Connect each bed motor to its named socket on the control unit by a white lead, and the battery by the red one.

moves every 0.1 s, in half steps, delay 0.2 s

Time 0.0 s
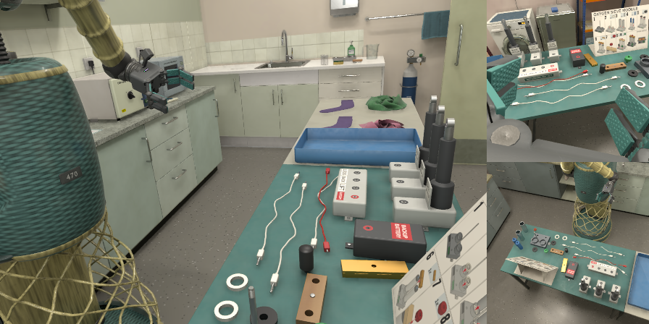C522 R448540495583539460446535423112e399442424

hold
Re513510491
Re536526481
Re549536474
Re551540475
Re551544475
Re548546478
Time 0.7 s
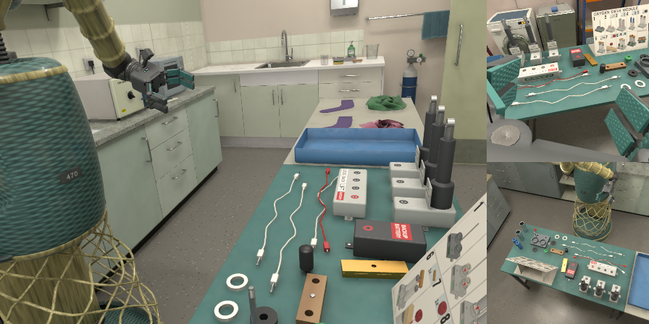C522 R448540495583539460446535423112e405447420

Re546546480
Re546548482
Re546550482
Re533540487
hold
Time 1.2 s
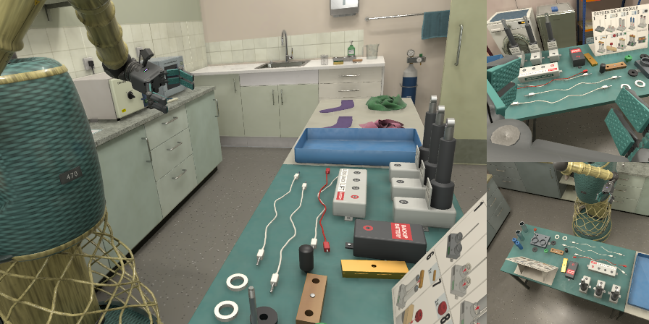C522 R447540495583539460446535423112e418459414

hold
hold
hold
hold
B500500505
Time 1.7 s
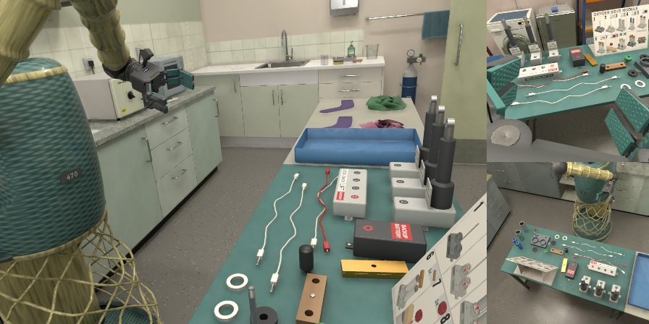C522 R448540495583539460446535423112e422465412

B500500515
B500500529
B500500543
R500500504 B500500554
B500500563
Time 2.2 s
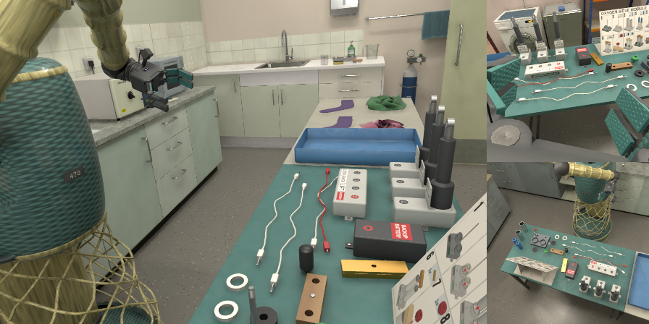C522 R446540502585539465451535420112e425464416

B500500569
B500500573
B500500574
B500500572
B500500568
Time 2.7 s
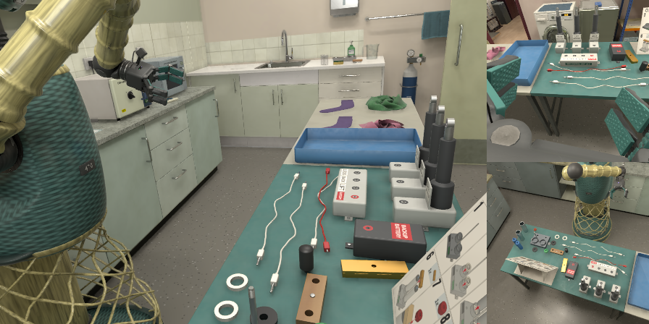C522 R436540529591539487472535410112e437464440

B500500560
B500500550
B500500539
B500500526
R500500498 B500500513
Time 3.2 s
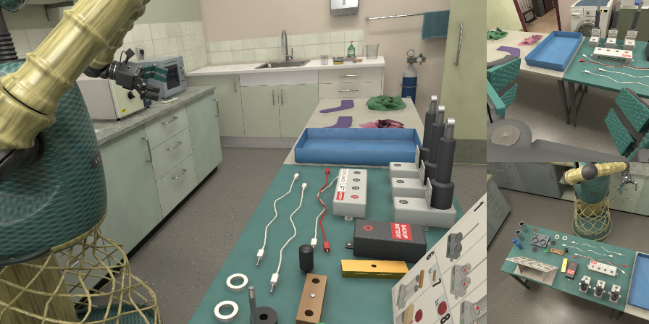C522 R422540551592539508493535407112e443464466

R502500496
hold
R500500500
hold
hold
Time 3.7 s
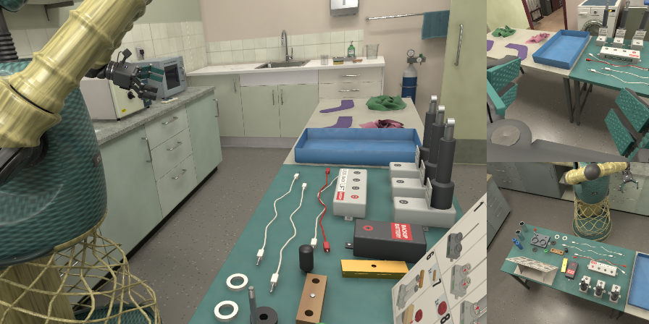C522 R420540553591539511497535406112e444464470

hold
R512494477e479464468
R526490454e458428434
R541488430500498504500e447412399
R550494414499494510500e474434371
R554502413496490520500e526482350
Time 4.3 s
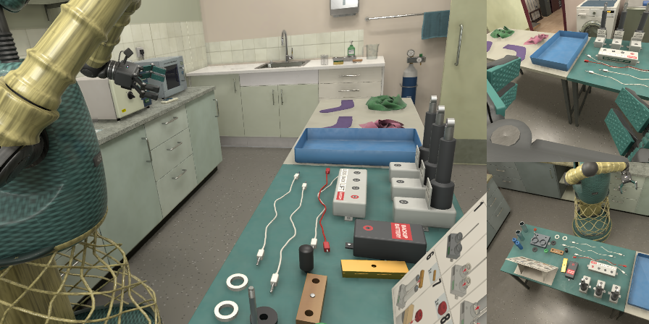C522 R423539549592539511497535406112e439457464

R554508417493486528500
R554514421491482531500
R549516424491480531491
R547518424491480531500
R549522424491480531483
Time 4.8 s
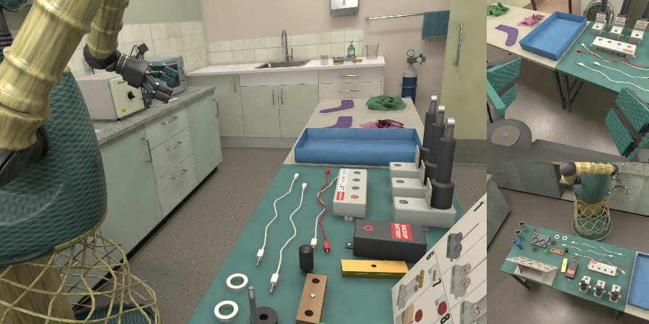C522 R437540527581555519502530405112e446454423

R554526421489480531500
R556528419487478529487e515594343
R554530419487476527500e502596354
R556532417487476527488e488592366
R556534415485476527500e483588382
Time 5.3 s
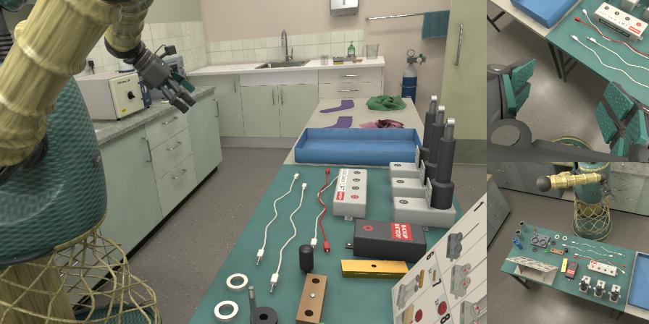C522 R451546505557578526513523404080e455476378

R556536417486476525488e479582400
R556538417484474523500e476576413
R556540417484472521489
R556542419484472519500
R556544419484472519488
